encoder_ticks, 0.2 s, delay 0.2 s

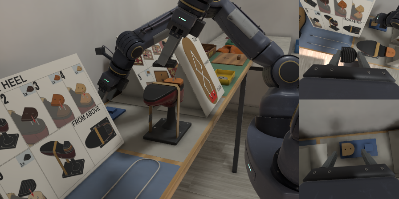R joints -6 48 18 78 -64 52 67, 646 -115 84, 46 -13 -88, -27 -96 1, 78. L joints 60 -12 83 102 -15 63 19, 413 128 297, 44 -5 -90, -11 -99 0, 52. Torso joints 480. Camera 333 910 479, 14 -93 -35, -99 -15 0
1983,2592,2255,2937,1317,2644,2805,78,2733,1914,2994,3204,1876,2761,2259,52,480

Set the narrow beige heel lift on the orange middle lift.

1989,2627,2240,2915,1304,2618,2807,78,2732,1914,2994,3204,1876,2761,2259,42,480
